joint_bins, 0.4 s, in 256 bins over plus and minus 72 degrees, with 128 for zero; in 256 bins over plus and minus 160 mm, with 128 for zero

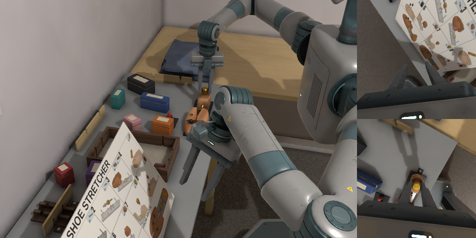R joints 95 78 -102 133 -94 84 144, 411 -397 75, 0 0 -100, -100 -2 0, 29. L joints 85 62 -71 135 82 -100 121, 502 312 192, 30 5 -95, 75 -63 20, 60. Torso joints 674. Base. Camera 582 1069 905, -4 -83 -55, -100 3 2

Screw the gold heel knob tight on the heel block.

128 128 128 127 129 128 128 0 128 128 128 128 128 128 128 120 128 128 128 128
